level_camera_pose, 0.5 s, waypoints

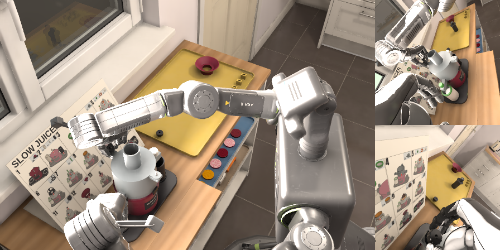R -226 935 760, -1 100 0, 35 0 94, 19, tips 16 29 124, 24 63 126, 6 63 125, -10 43 56, -22 41 51. L -145 804 429, 0 100 1, 7 1 -100, 32, tips 15 -23 124, 24 -70 125, 6 -70 125, -10 -40 66, -22 -39 59. Base. Camera 1957, 0 74 68, 100 0 0
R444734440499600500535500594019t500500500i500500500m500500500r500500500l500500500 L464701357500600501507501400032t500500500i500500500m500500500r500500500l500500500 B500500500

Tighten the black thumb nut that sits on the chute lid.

R444734440499600500535500594022t500498500i500501500m500502500 L464701357500600500507500400032l501500499
